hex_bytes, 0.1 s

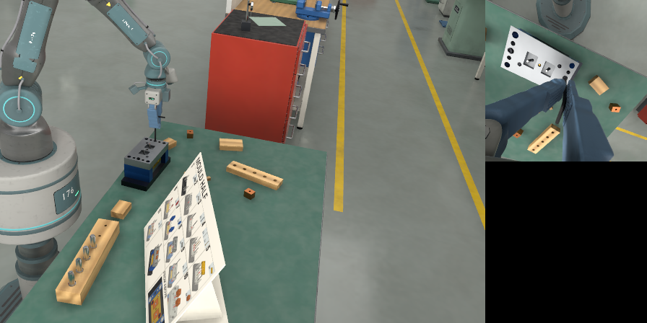R -217 770 1402, -1 100 -2, 7 2 100, 4. Base. Camera 924, 6 53 84, 99 -11 0

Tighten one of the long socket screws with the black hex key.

8047FA80180880354CFFF800800800
